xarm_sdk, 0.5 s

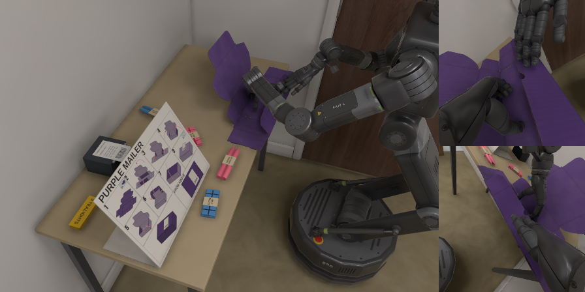R 365 -96 823, -6 -5 -100, 79 61 -8, 29, tips 56 104 75, 27 144 97, 6 153 102, -19 147 94, -40 123 85. L 523 30 796, 1 0 -100, -27 96 0, 70, tips 16 -5 124, 21 -93 125, 4 -87 124, -12 -91 121, -28 -93 108. Base. Camera 92 1179 1769, 33 -62 -71, -88 -48 1
right.set_servo_cartesian([364.8, -96.4, 822.6, -175.4, 0.2, 127.9])
right.set_gripper_position(261)
right.move_thumb(55.8, 103.6, 74.6)
right.move_index(26.6, 143.5, 96.7)
right.move_middle(6.0, 152.6, 102.4)
right.move_ring(-18.7, 147.2, 94.5)
right.move_little(-40.0, 122.8, 84.8)
left.set_servo_cartesian([523.5, 30.1, 796.4, 180.0, 0.8, -164.2])
left.set_gripper_position(620)
left.move_thumb(15.6, -4.7, 124.0)
left.move_index(20.7, -92.6, 124.9)
left.move_middle(4.4, -86.8, 124.3)
left.move_ring(-12.4, -91.4, 121.5)
left.move_little(-27.6, -92.9, 107.8)
base.move(0.0, 0.0, 0.0)

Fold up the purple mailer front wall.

right.set_servo_cartesian([329.8, -120.7, 858.2, -176.3, -1.0, 121.3])
right.set_gripper_position(263)
right.move_thumb(55.9, 103.6, 74.6)
right.move_index(26.3, 142.6, 97.2)
right.move_middle(4.2, 153.4, 102.4)
right.move_ring(-17.5, 143.2, 99.3)
right.move_little(-39.8, 122.7, 84.3)
left.set_servo_cartesian([519.3, 35.0, 777.7, 179.0, 0.3, -164.3])
left.set_gripper_position(624)
left.move_thumb(14.6, -4.6, 125.0)
left.move_index(20.4, -89.1, 125.6)
left.move_middle(4.3, -90.0, 125.5)
left.move_ring(-12.4, -91.8, 121.1)
left.move_little(-27.6, -93.2, 108.4)
base.move(0.1, 0.1, 0.0)
